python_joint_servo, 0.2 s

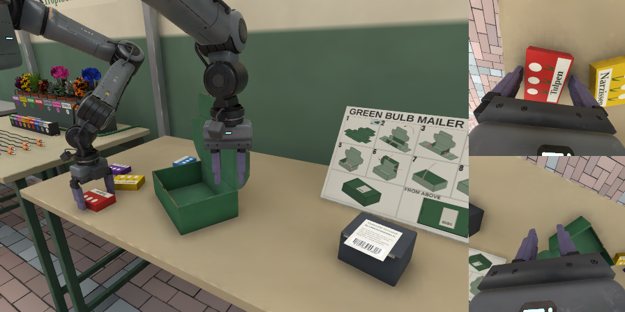R joints 96 37 -117 88 -67 5 69, 528 -259 189, 0 0 -100, -95 32 0, 40. L joints 66 16 -127 116 -59 -39 138, 191 88 17, 0 0 -100, 76 66 0, 91. Torso joints 529. Base. Camera 374 -795 458, 28 89 -37, 95 -31 -3
right.servo_j([1.668, 0.646, -2.047, 1.533, -1.162, 0.094, 1.212])
right.gripper.move(0.040)
left.servo_j([1.151, 0.277, -2.215, 2.025, -1.027, -0.687, 2.404])
left.gripper.move(0.091)
torso.move(0.529)
base.move(0.000, 0.000, 0.000)

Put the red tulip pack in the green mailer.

left.servo_j([1.152, 0.277, -2.214, 2.026, -1.029, -0.686, 2.405])
left.gripper.move(0.067)
